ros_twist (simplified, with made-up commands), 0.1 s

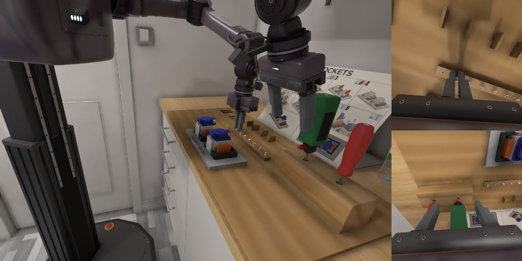R 628 -77 193, 30 16 -94, -49 87 0, 70. L 543 223 40, 0 0 -100, 71 -70 0, 6. Base. Camera 512 -476 317, -17 90 -41, 98 21 5

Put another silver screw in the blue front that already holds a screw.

right_twist: {linear: {x: 0.000, y: 0.000, z: 0.000}, angular: {x: 0.00, y: 0.00, z: 0.00}}
right_gripper: {position: 0.070}
left_twist: {linear: {x: -0.002, y: -0.002, z: 0.039}, angular: {x: 0.00, y: 0.00, z: 0.00}}
left_gripper: {position: 0.000}
cmd_vel: {linear: {x: 0.000, y: 0.000}, angular: {z: 0.00}}
